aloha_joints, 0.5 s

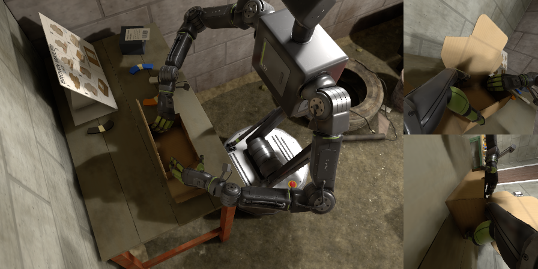R joints 42 51 -62 104 75 -27 -67, 514 -122 830, 66 14 -74, -5 99 14, 11, tips 12 33 125, 20 61 124, 4 57 124, -13 57 122, -27 59 109. L joints 18 40 -32 98 109 -33 -3, 473 80 880, -10 -91 -40, -95 20 -23, 96, tips 14 12 123, 21 -103 125, 4 -103 126, -11 -101 121, -28 -100 105. Torso joints 395. Base. Camera 613 589 1995, -18 -45 -87, -91 41 -2
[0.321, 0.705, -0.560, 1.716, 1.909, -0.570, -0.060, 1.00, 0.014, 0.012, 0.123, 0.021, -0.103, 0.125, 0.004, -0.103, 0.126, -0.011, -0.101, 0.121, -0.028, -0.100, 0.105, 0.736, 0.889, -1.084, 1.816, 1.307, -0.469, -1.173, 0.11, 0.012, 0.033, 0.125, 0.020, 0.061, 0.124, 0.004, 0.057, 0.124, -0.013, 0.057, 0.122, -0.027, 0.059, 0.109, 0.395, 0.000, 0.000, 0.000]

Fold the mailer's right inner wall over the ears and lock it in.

[0.323, 0.703, -0.567, 1.710, 1.907, -0.571, -0.051, 1.00, 0.015, 0.010, 0.124, 0.021, -0.104, 0.125, 0.004, -0.102, 0.126, -0.013, -0.099, 0.122, -0.028, -0.099, 0.105, 0.743, 0.875, -1.093, 1.789, 1.368, -0.461, -1.242, 0.00, 0.018, 0.065, 0.111, 0.020, 0.049, 0.120, 0.004, 0.050, 0.121, -0.012, 0.052, 0.120, -0.027, 0.056, 0.109, 0.395, 0.000, 0.000, 0.000]
